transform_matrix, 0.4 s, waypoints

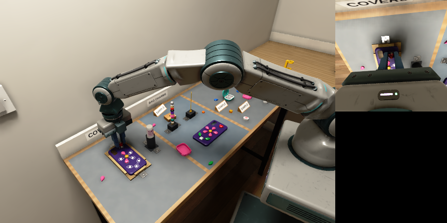R 673 284 42, 0 0 -100, -24 -97 0, 17. Base. Camera 205 657 611, 44 -66 -61, -85 -53 -4
matrix: 0.970 -0.241 0.001 0.673 -0.241 -0.970 0.001 0.284 0.001 -0.001 -1.000 0.042; gripper: 0.017
base: 0.000 0.000 0.000

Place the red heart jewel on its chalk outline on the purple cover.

matrix: 0.970 -0.243 0.001 0.673 -0.243 -0.970 0.002 0.284 0.001 -0.002 -1.000 0.033; gripper: 0.015
